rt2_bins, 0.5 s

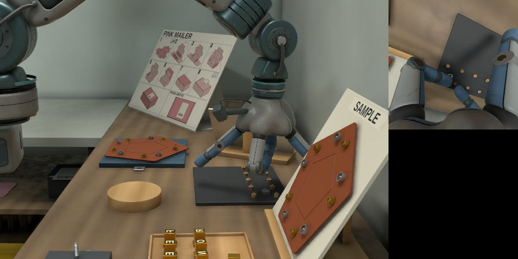R 569 -264 36, -3 3 -100, 73 69 0, 12, tips 0 -16 127, 124 0 138, 0 16 127, -124 0 138. Base. Camera 81 -976 358, 42 87 -26, 90 -44 0

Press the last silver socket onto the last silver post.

0 130 124 120 127 128 139 235 128 128 128 128 128 128 128 128 128 128 128 128 128 128 128
